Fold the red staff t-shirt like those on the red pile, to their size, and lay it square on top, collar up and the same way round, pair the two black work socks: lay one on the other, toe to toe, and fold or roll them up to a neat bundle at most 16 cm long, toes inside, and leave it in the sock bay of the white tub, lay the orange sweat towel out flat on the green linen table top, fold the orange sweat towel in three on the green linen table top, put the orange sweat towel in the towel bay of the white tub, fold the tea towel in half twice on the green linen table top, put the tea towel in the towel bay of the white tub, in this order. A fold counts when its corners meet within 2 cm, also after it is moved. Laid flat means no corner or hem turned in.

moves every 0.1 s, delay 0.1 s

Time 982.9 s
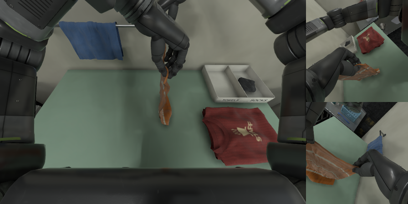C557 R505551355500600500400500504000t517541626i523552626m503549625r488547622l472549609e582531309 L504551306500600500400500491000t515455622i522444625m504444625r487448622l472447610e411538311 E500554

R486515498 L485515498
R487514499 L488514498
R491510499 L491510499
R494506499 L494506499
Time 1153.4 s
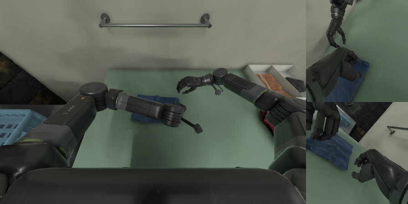C557 R543634358457590504410457507024t515528624i521566625m504567625r487567622l472569609e610579288 L530634311499600500444499417033t515477624i521429625m504429625r487429622l473427609e439586312 E500554

L498507493504484498500t500499500i500501500m500501500e515512494
L498507494504485498500t500497500m500501500
L499505495504487499500t500501500
L499504496502490499500
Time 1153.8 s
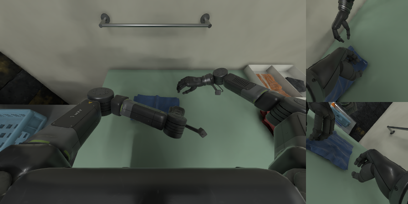C557 R543634358457590504410457507024t515528624i521566625m504567625r487567622l472569609e610579288 L529637309502600506465506407029t515475624i521431625m504431625r487430622l473428609e444591309 E500554

L499503497501493499500
L498506498501497500500
L499510499
L499511499
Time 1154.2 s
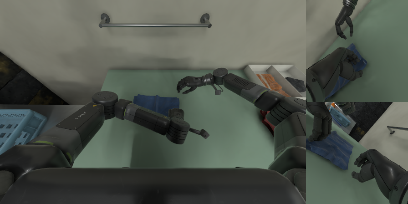C557 R543634358457590504410457507024t515528624i521566625m504567625r487567622l472569609e610579288 L529639309502600508475508404029t515476624i521431625m504431625r487430622l473428609e447594307 E500554

L499509499
L499507499
L499505499t500498500i500502500m500502500r500503500l500503500
L499503500t500496500i500501500m500501500r500506500l500506500
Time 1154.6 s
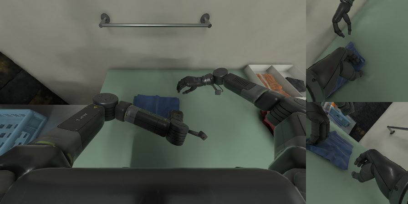C557 R543634358457590504410457507024t515528624i521566625m504567625r487567622l472569609e610579288 L529643308502600509475509404029t515476624i521431625m504431625r487430622l473428609e446596306 E500554

L499503501501500500500t501489498i500504499m500503499
L500503503t502480495i499508498m500505498r500504500l500504500
L500503504502499499500t502478493i499509497m500506498
L500501503503500499500t502480492i500510497m500506498r500502500l500503500
